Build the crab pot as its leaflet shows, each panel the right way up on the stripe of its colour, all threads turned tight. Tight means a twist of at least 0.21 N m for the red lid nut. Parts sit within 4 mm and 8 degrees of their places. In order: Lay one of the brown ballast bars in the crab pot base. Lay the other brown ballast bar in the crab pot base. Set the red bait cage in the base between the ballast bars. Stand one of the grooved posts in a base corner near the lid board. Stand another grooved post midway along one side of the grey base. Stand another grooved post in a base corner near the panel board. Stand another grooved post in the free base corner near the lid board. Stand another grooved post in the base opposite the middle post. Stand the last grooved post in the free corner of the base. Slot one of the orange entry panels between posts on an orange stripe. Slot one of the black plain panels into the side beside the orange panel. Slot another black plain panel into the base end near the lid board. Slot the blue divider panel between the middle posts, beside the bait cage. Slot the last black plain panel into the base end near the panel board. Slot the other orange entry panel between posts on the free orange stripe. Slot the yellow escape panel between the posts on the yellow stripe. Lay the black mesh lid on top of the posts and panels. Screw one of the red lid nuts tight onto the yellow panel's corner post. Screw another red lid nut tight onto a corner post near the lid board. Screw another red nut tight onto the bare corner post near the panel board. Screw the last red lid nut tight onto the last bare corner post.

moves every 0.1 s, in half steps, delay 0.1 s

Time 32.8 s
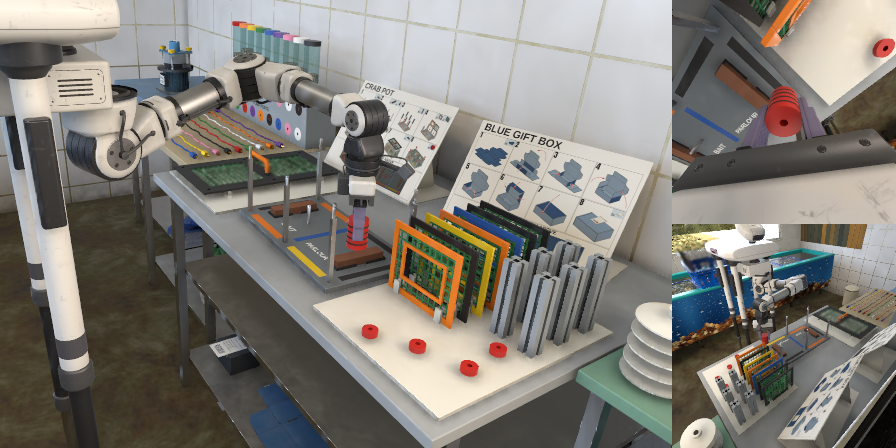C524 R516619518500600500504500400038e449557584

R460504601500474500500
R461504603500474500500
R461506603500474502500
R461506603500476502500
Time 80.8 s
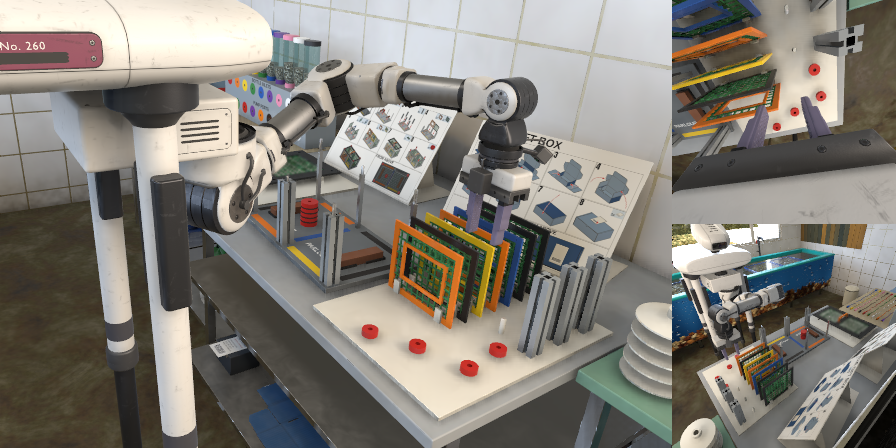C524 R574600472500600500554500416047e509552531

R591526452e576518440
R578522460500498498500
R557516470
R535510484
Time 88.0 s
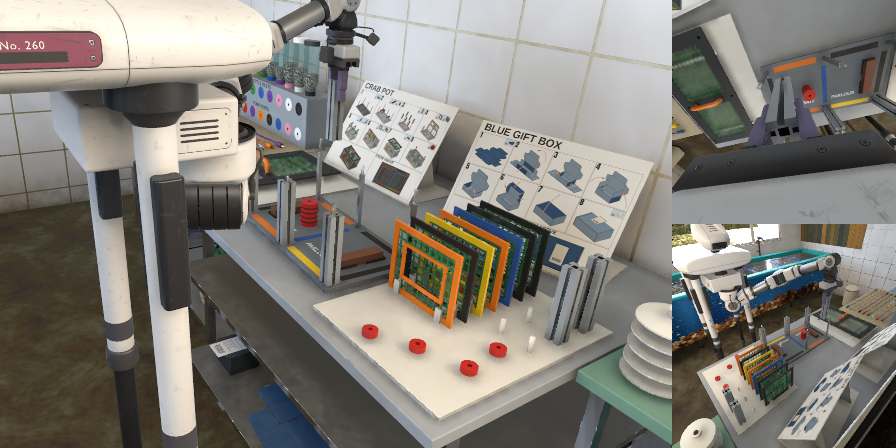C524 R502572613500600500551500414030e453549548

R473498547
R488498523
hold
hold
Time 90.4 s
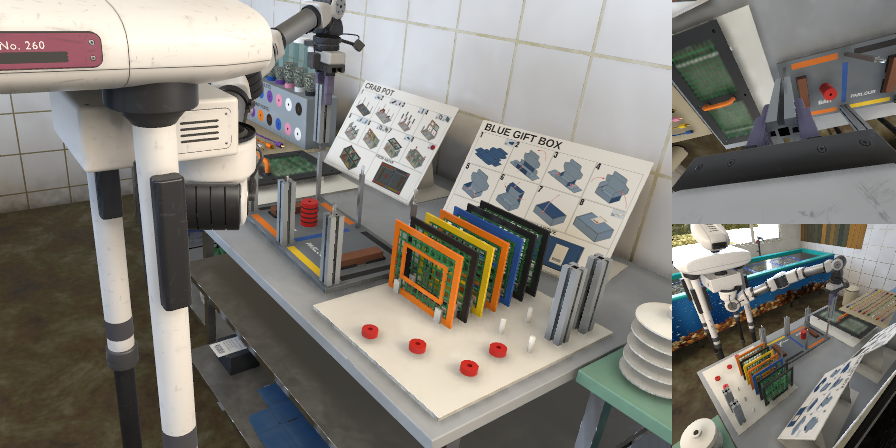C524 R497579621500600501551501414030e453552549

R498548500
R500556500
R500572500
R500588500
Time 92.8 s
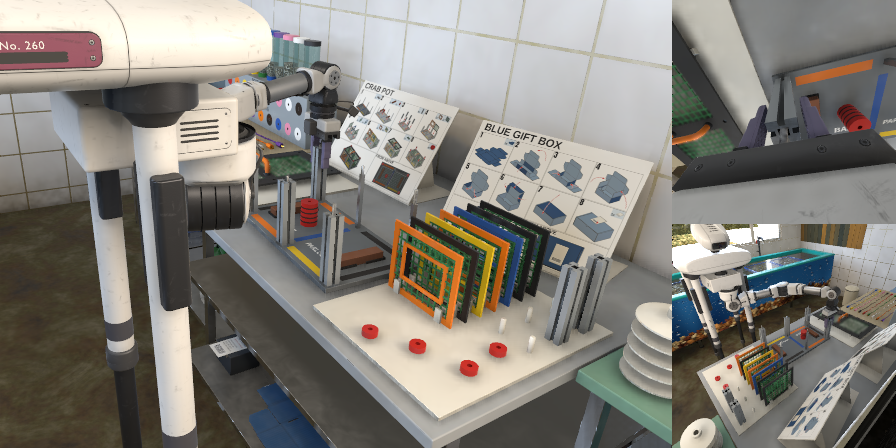C524 R497618621500600500551500414044e440572552

R502414498
R509402487
R521404472
R539422452
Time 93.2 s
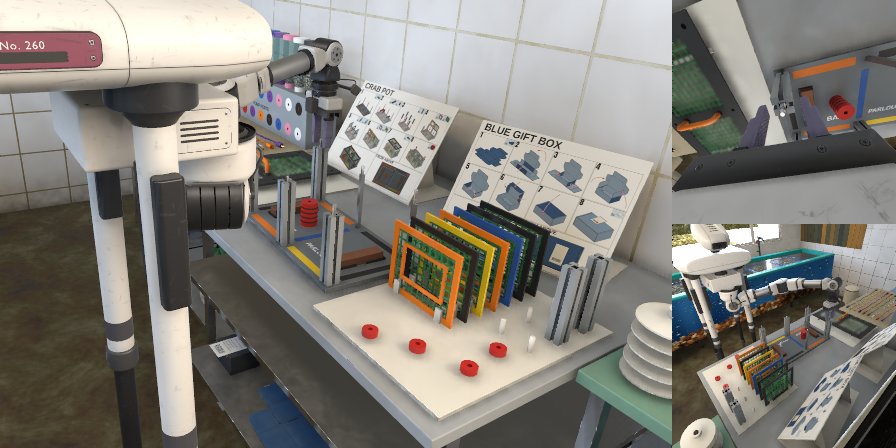C524 R499600620500600501551500414044e443562551

R555452432e497460488
R564478419498500500503
R565498413
R567508410
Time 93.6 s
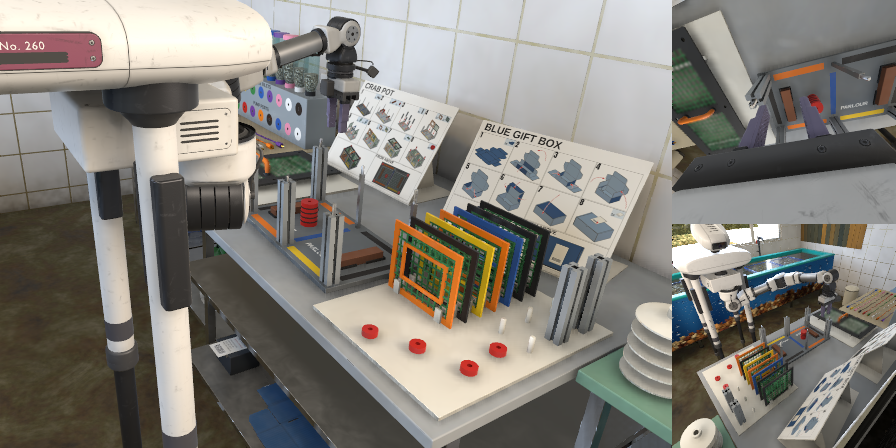C524 R510591605500600500551500414044e442556549

R569512410500498500500
R569510410
R569510410
R569510410
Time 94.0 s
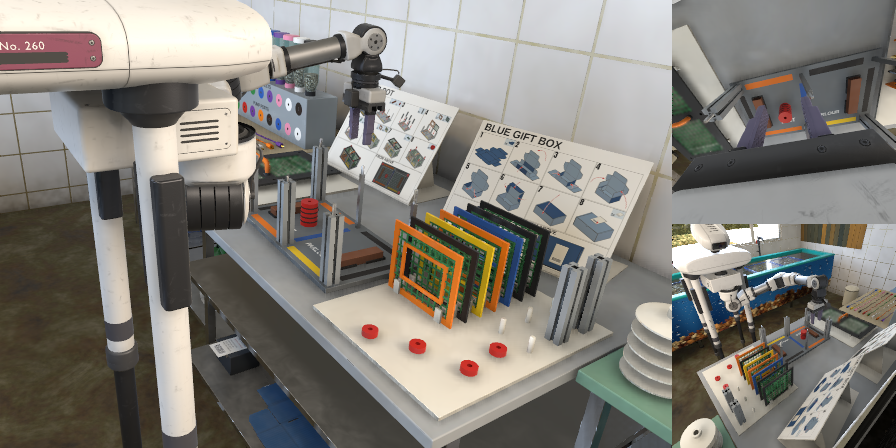C524 R524593586500600501552501415047e444555549

R569510410
R569508410
R569508410
R569510410498498500500
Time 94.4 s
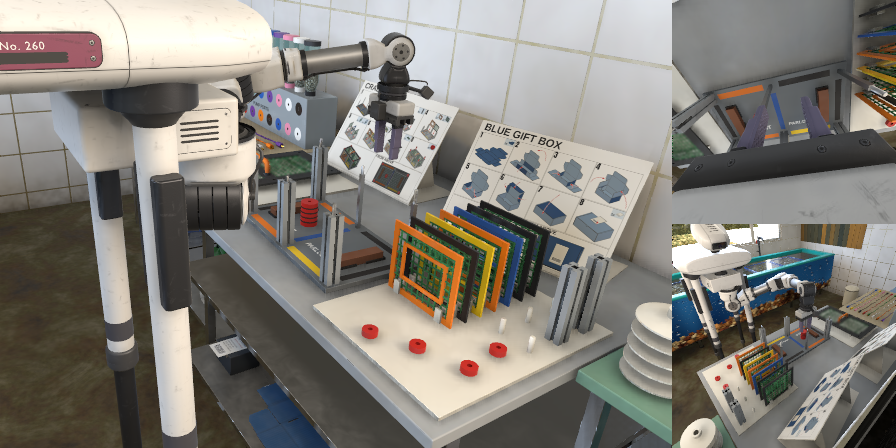C524 R540595564500600501552501415047e453554549

R569510410
R569510410
R567510410500500498500
R569510410
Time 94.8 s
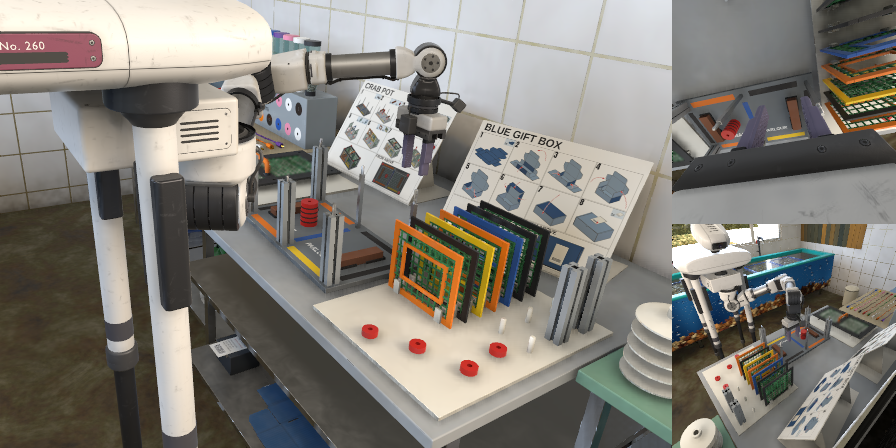C524 R554598545500600500553500415047e465553549

R569508410
R569508410
R567510410500498500500
R567510410
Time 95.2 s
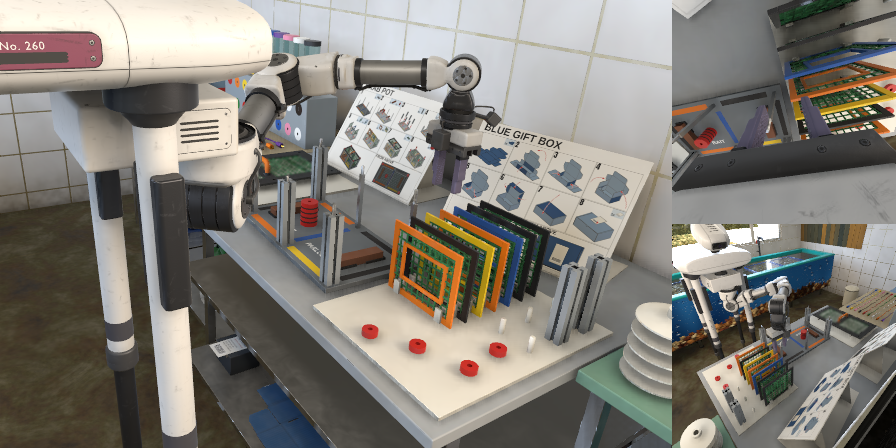C524 R567599528500600500553500415047e481551545

R569510410
R569508410
R569508410
R567510410
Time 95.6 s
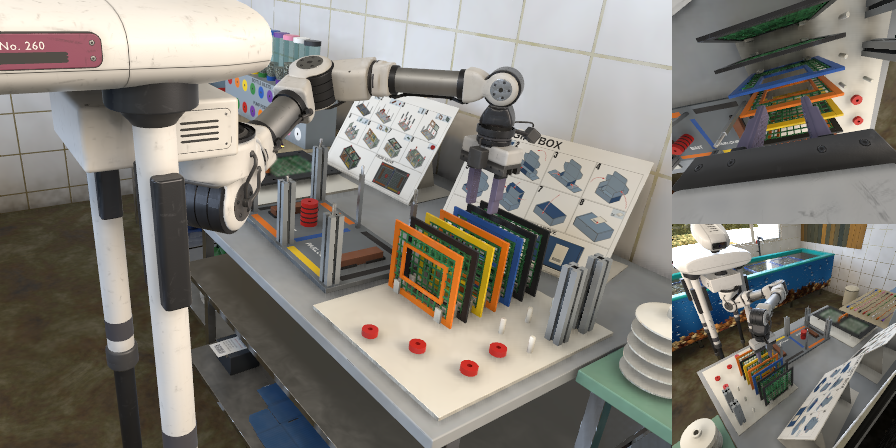C524 R583602507500600500554500416047e498551538

R569510410500498498500
R569510412
R569510410
R565510413
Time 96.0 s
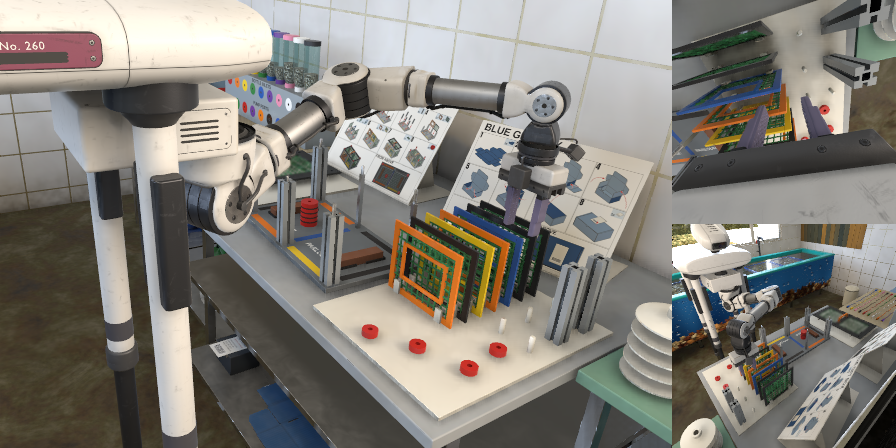C524 R595603490500600500554500416047e515552526

R563508415
R555508428
R541506447
R523504469
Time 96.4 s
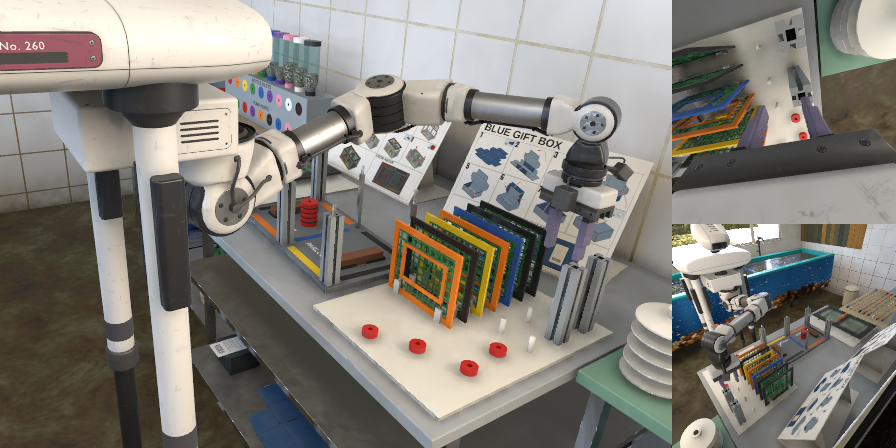C524 R608605473500600500554500416047e528555512

R511500487
hold
hold
hold
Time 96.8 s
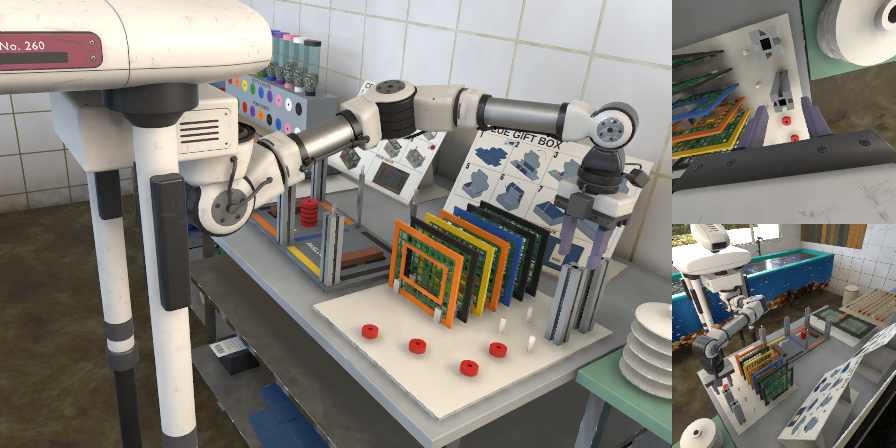C524 R610605471500600500554500416047e529555511

hold
R498514502500498500500
R498528504
R500538504
R502540502
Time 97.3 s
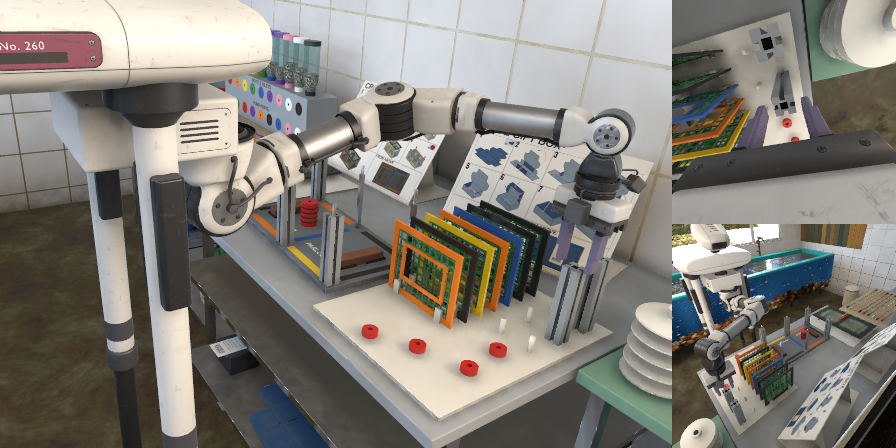C524 R610610471500600500555500417047e529557512

R500542500500500502500
R498540498
R500536498
R500530500
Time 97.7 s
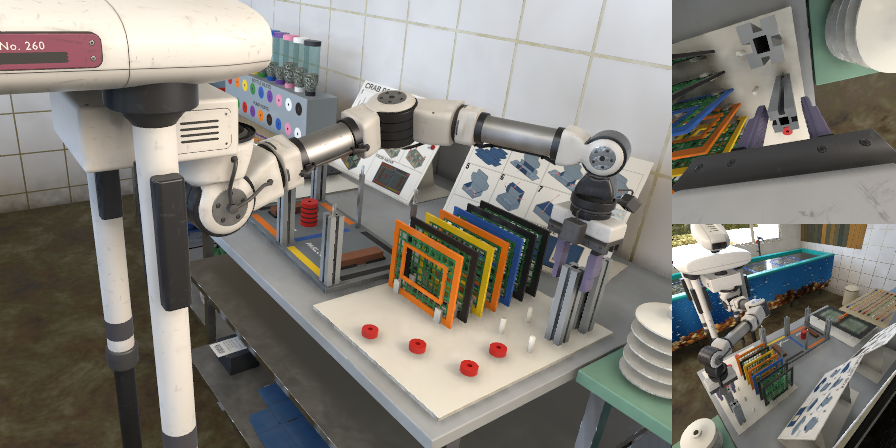C524 R610618471499600500555500417047e529561513

R500518500
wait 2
R500500500500500500460
R500500500500500500460
R500500500500500500460
hold
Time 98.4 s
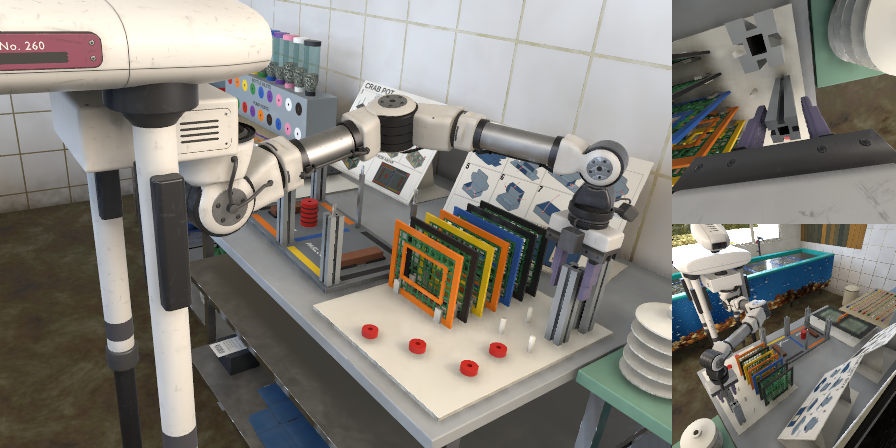C524 R610621471499600500555500417046e530562513

R500500500500500500460
hold
hold
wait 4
R500478500
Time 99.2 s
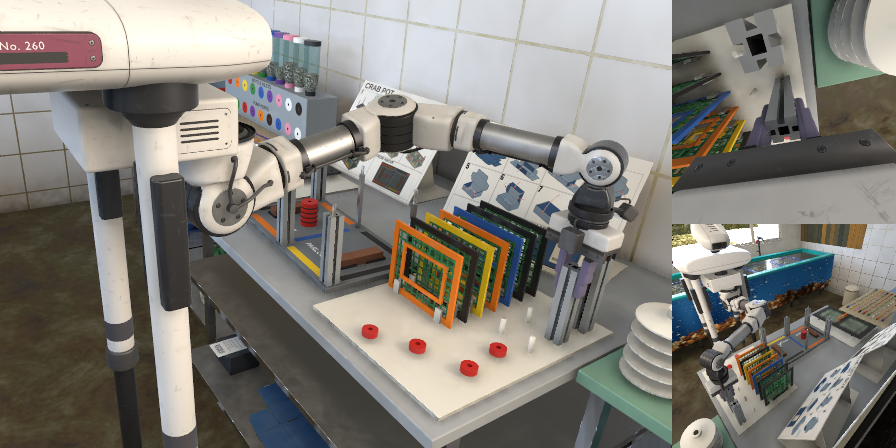C524 R610621471499600500555500417030e530562513

R500454502
R500424500
R500404500
R496392504
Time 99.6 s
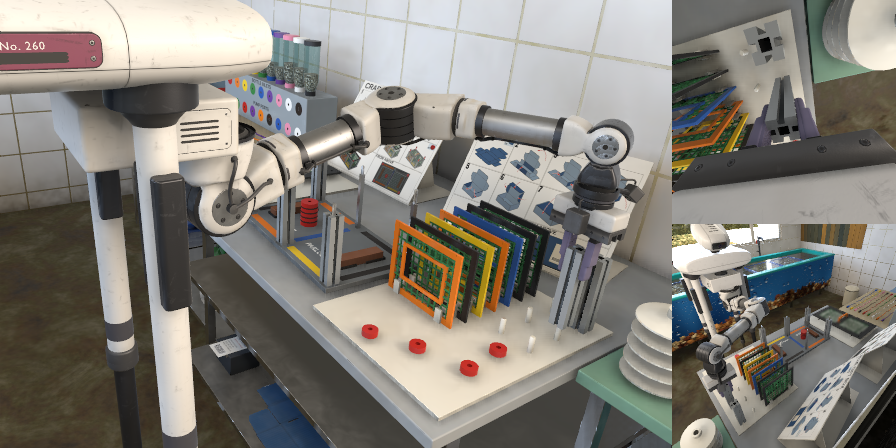C524 R610607471499600500555500417030e529555511

R491390511
R480394524
R470402537
R456418555500500500500e459468532
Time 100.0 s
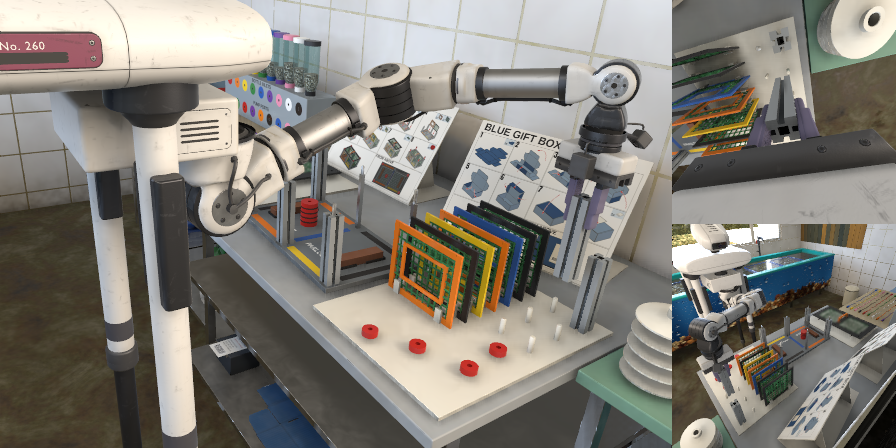C524 R606585476500600500555500417030e525545510

R445434566
R438456577
R432474582
R429488586500502500500
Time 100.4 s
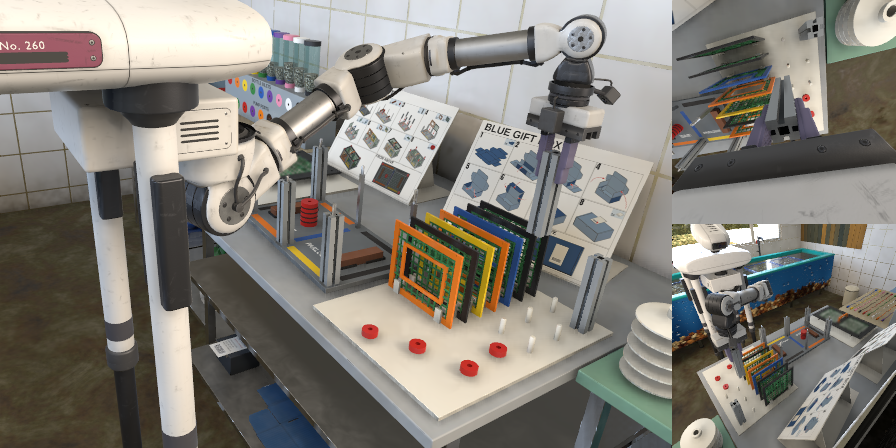C524 R593574491500600500555500417030e512541522

R429496586
R429498586
R429498586
R429498586500502502500
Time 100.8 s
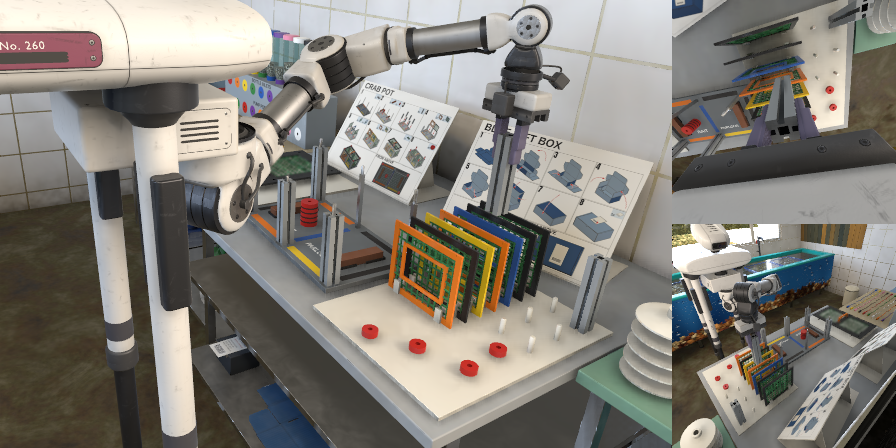C524 R578574510501600500554500416030e495541534

R429498586
R429498586
R429498586
R429496586
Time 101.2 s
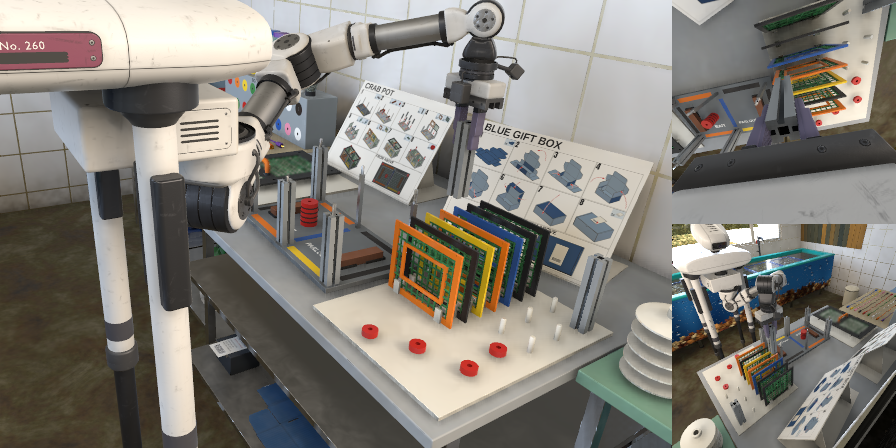C524 R563573528500600500554500416030e478542542

R429498586500502500500
R429498586
R429498586
R429498586
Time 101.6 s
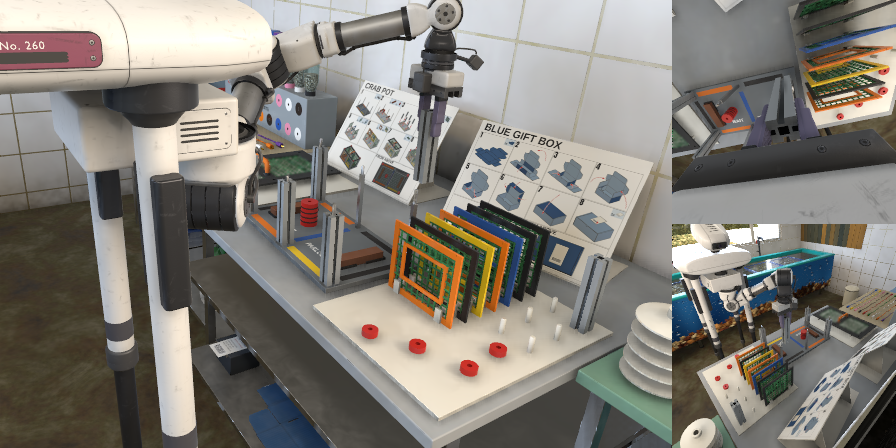C524 R549573546500600500553500415030e463544545

R429498586
R429498586
R428498584500502500500
R430498582
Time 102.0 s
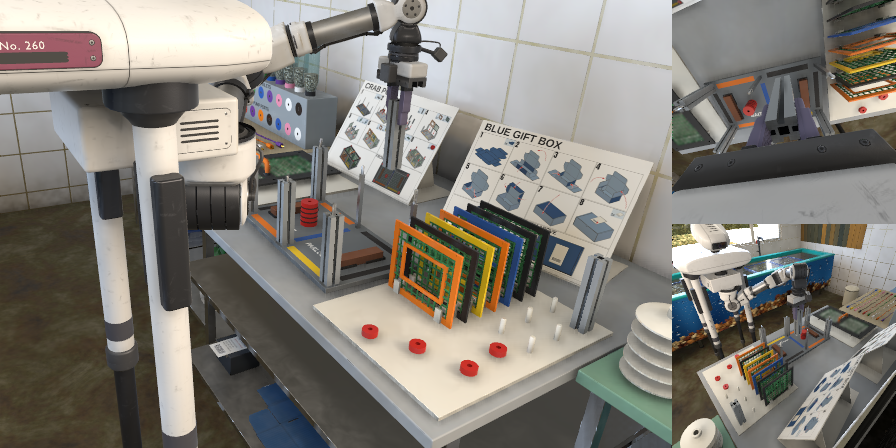C524 R534573565500600500552500415030e451547547

R436498577e466516504
R450498560500500502500
R466500540
R484500520
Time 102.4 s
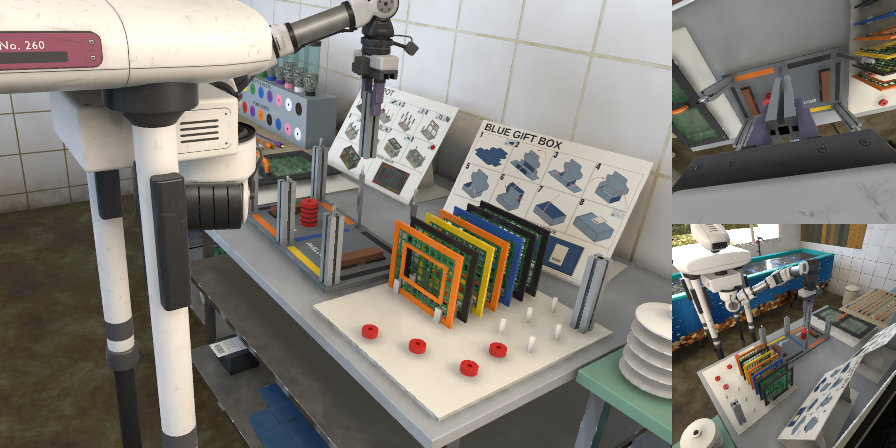C524 R523572578500600500552500414030e446549547

hold
hold
hold
R502508498500502500500
R502516498
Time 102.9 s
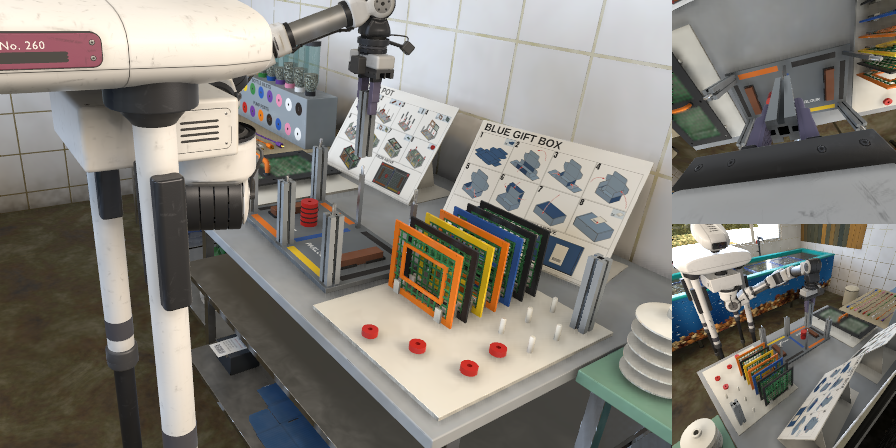C524 R522573578500600500552500415030e445549547

R502520498
R502516500e494494497
R500512500e491486493
R500510500e491486493
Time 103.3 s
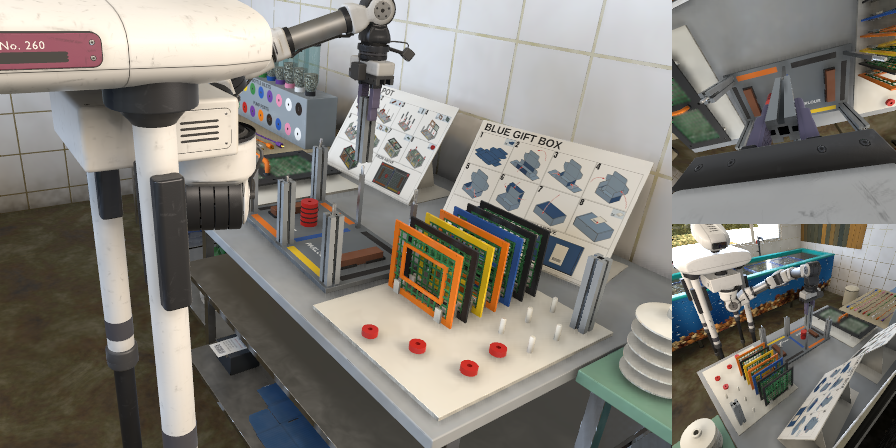C524 R523576578499600500551500414030e444549547

hold
R500502500
hold
hold
hold
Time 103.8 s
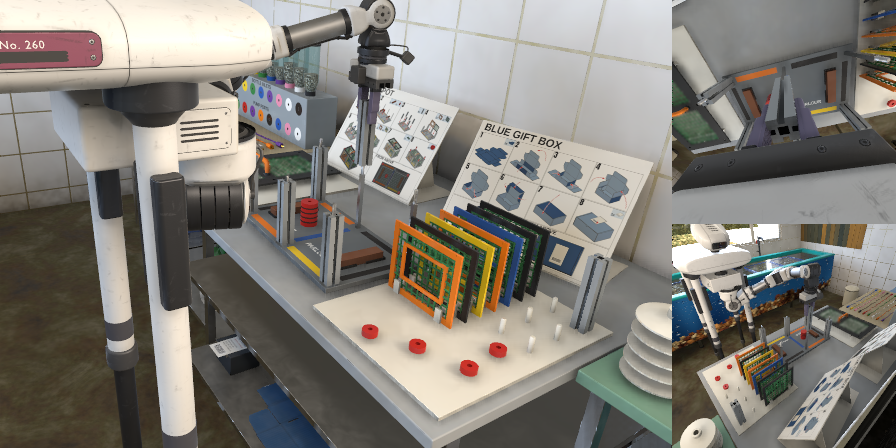C524 R523578578500600500551500414030e443548546

R500514500
R500532500
R500548500
R500556500
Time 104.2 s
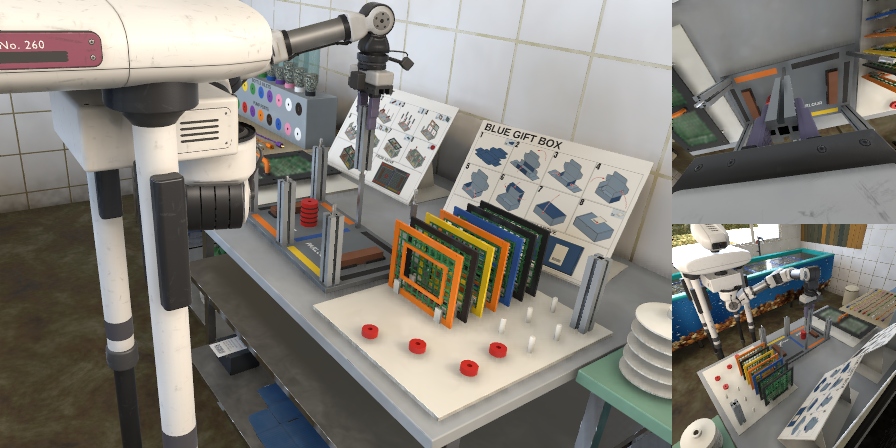C524 R523584578499600500551500414030e442551547

R500572500
R500586500
R500594500
R500594500
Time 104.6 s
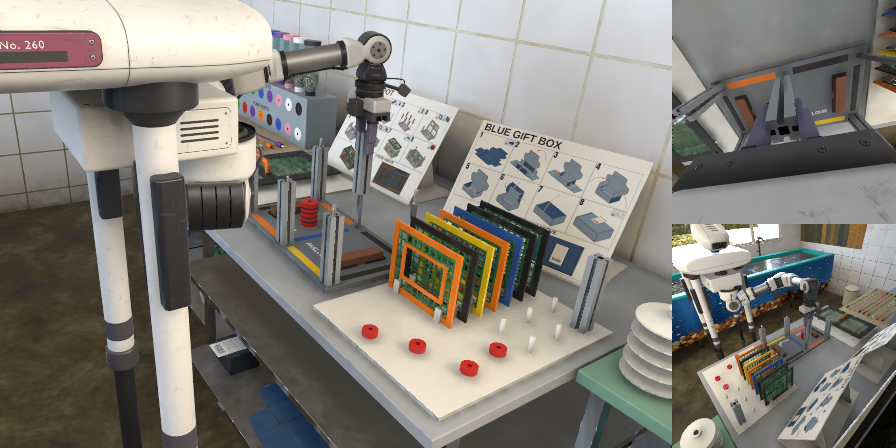C524 R523603578499600500551500414030e439559549

R500584498
R500570498
R500550500
R500532500
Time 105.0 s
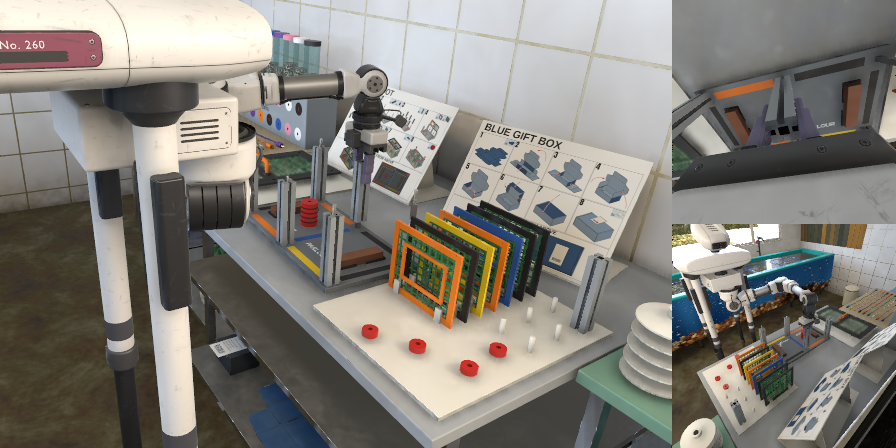C524 R523616578500600500551500414030e437566551

R500518500
R500514500
hold
hold
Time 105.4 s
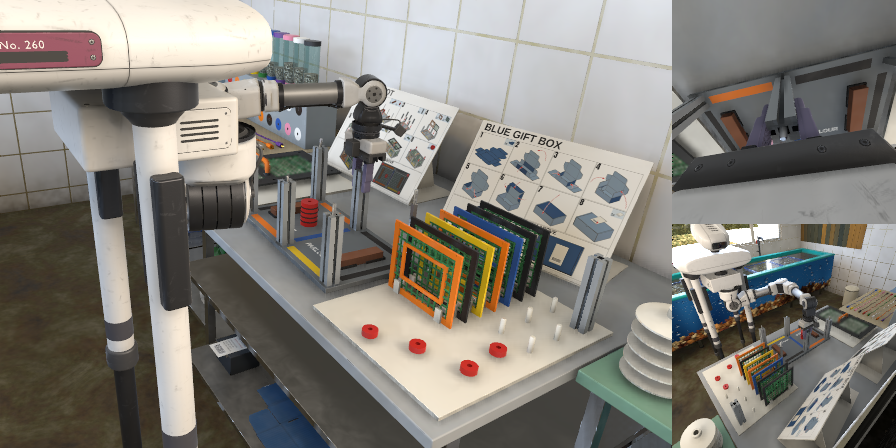C524 R523619578500600500551500414030e437568551

hold
R500502500500500500514
hold
hold
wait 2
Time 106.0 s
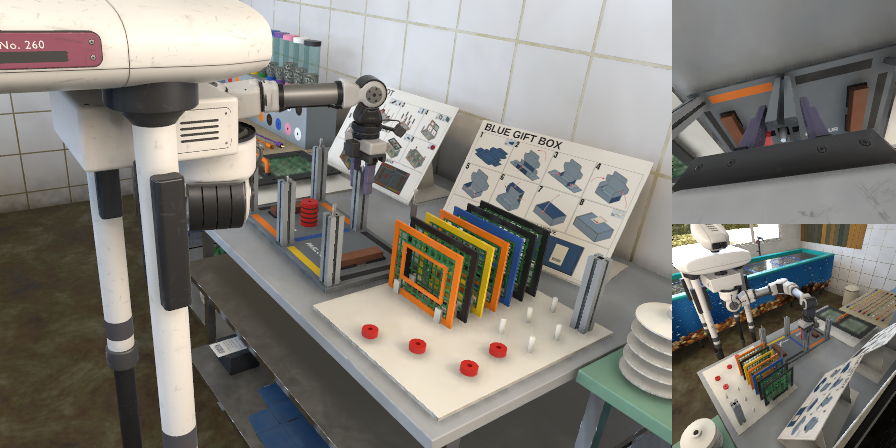C524 R523619578500600500551500414044e437568551

hold
R500488500
R500468500
R502440498
R507414493
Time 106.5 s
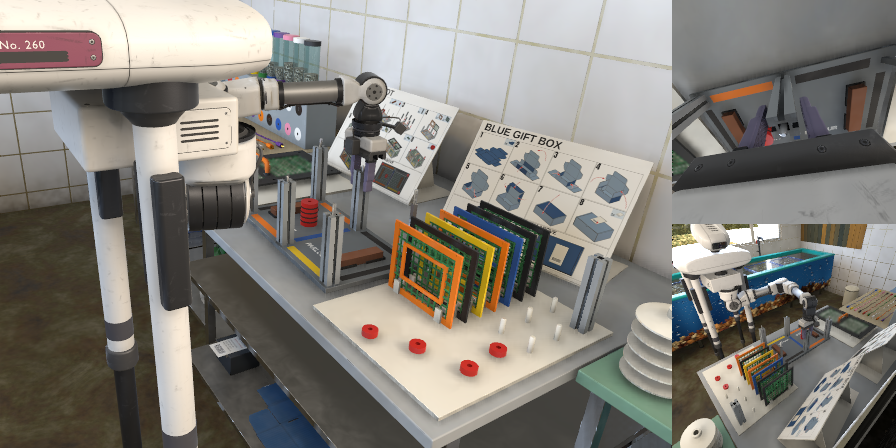C524 R523613578500600500551500414044e437565550

R518402484
R533402468
R549420455
R566442439
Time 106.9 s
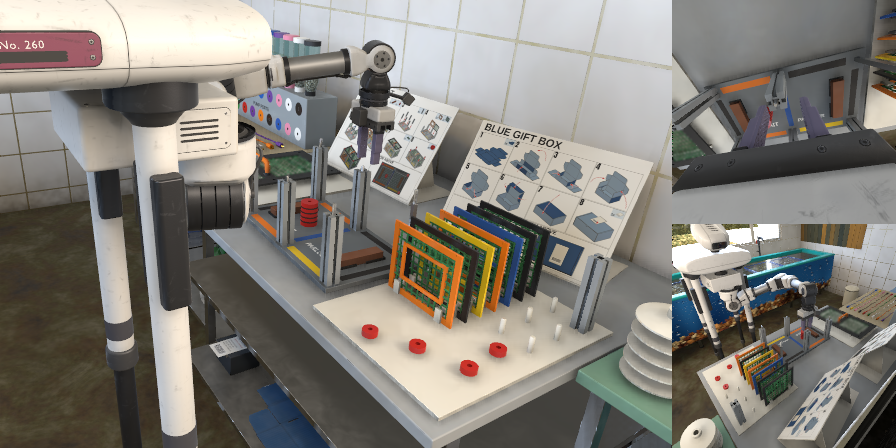C524 R528595573500600500551500414044e444555549

R577468429500500500503
R583490425
R583506425500498500500
R583514425
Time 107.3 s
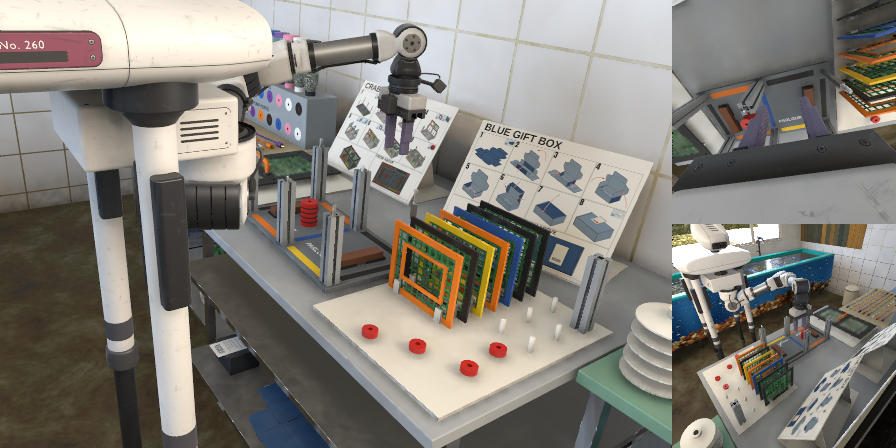C524 R546590556499600500552501414047e458551548

R582516423
R582516423
R583516425500498498500
R583516425
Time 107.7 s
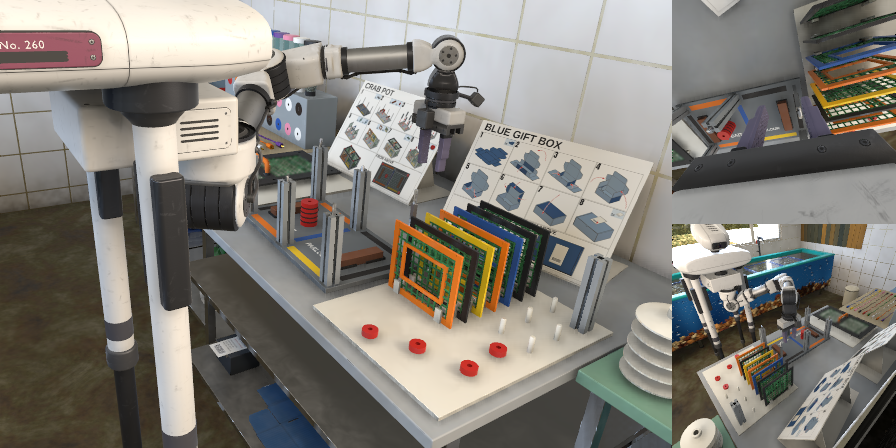C524 R561593542499600500552500415047e474550546

R580516423
R582516423
R582516423
R583516425500498500500e587514465
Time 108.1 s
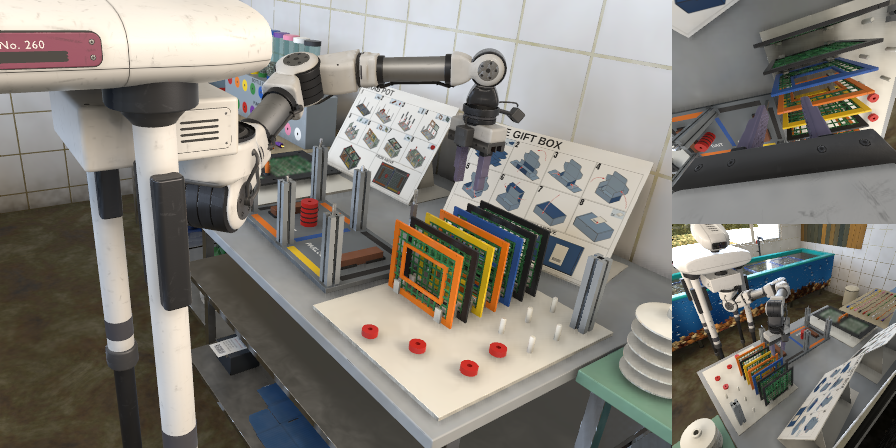C524 R578596526500600500553500415047e492551541

R581516425
R581516425
R582516423
R582516423
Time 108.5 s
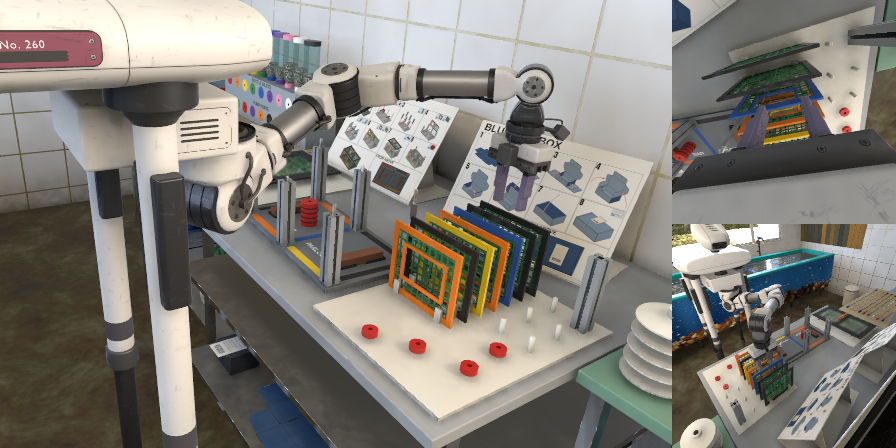C524 R597600508499600500554500416047e511554530

R582516423500498498500
R581516425
R579516425
R577516427
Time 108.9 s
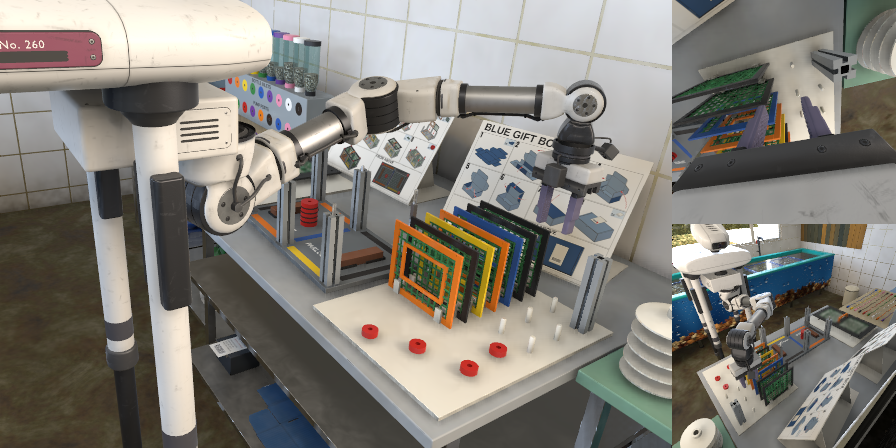C524 R612603493499600499554500416047e528557514

R566514439
R550510456
R529504475
hold
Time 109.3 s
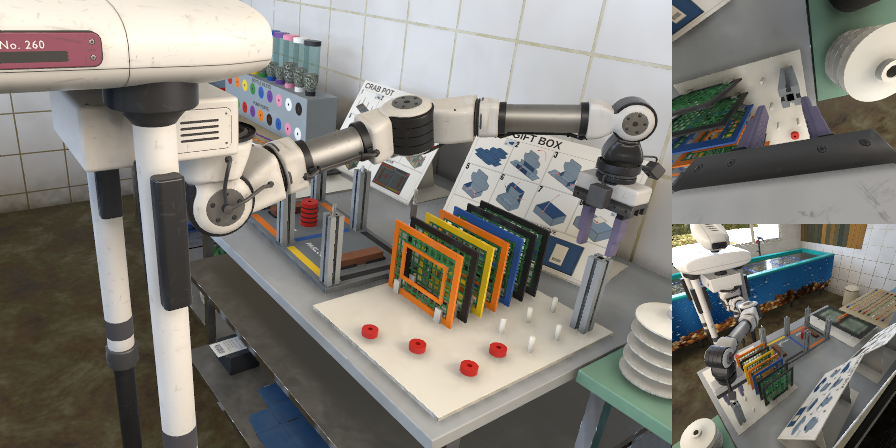C524 R624605482500600499554500416047e537560498

hold
R500500502
hold
R502508500500498500500
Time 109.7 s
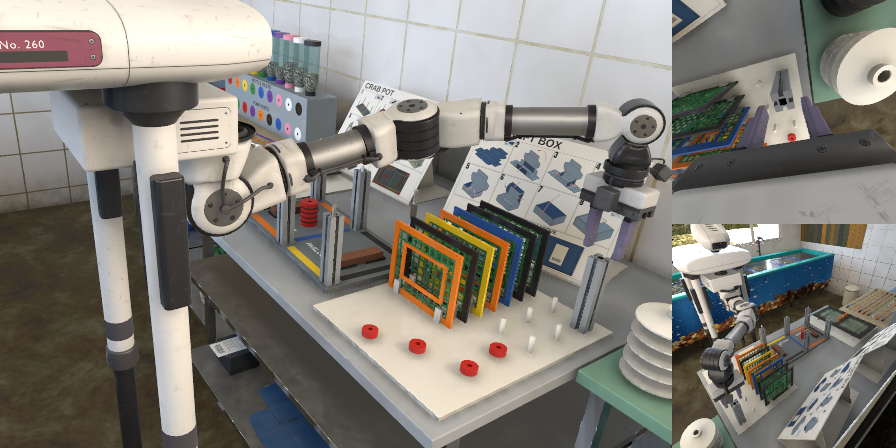C524 R625606481500600500554500416047e537560498

R502520504
R502532504
R500538502
R500540500
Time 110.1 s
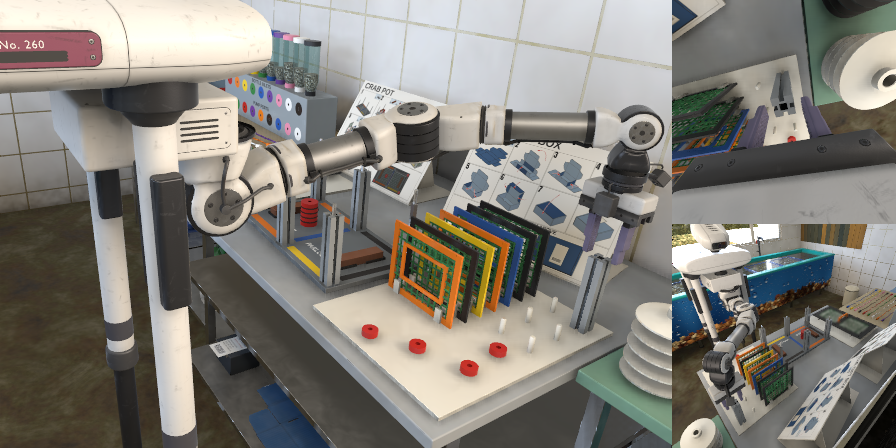C524 R626610481500600500555500417047e537563499

R500542502
R500540502
R500534500
R500522500
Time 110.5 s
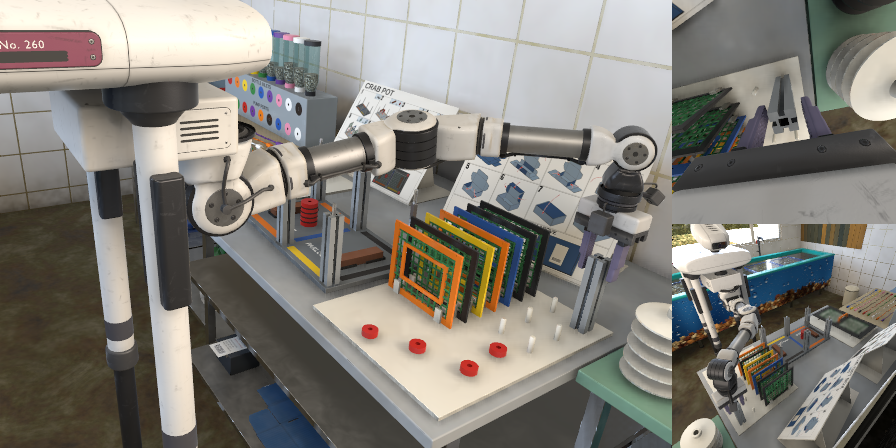C524 R626619482500600500555500417047e537567501

hold
R500502500
R500500498502500500460
R500500498502500500460
